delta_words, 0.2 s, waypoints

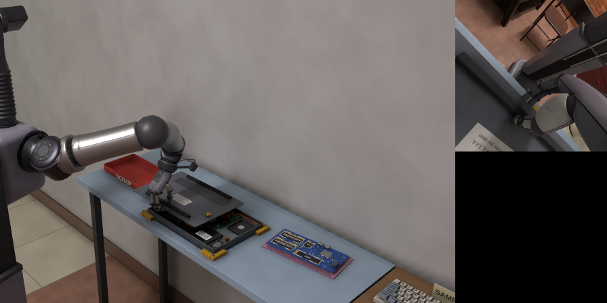R -178 931 1567, 18 97 15, -71 23 -66, 23, tips 12 21 105, 21 56 105, 6 57 105, -8 31 49. Base. Camera 991, 1 43 90, 100 -3 0

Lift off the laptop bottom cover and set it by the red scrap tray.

R left 38 up 1 away 49 tipaway 1 close 15t505536483i497481493m498484494r500500500 B500500500
